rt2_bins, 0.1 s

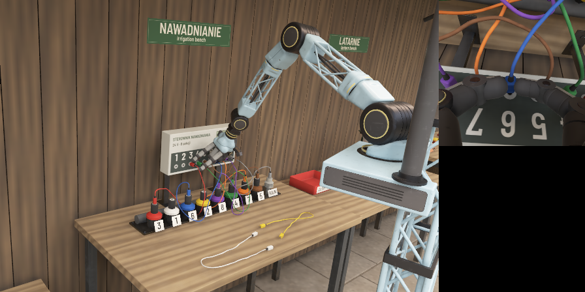R 870 -241 224, 47 -10 -88, 17 98 -2, 7, tips 0 -17 158, 30 126 156, 0 13 160, -30 126 155. Camera -219 1374 868, 53 -80 -28, -82 -57 8

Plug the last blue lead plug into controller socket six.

0 128 128 128 128 128 128 255 128 128 128 128 128 128 128 128 128 128 128 128
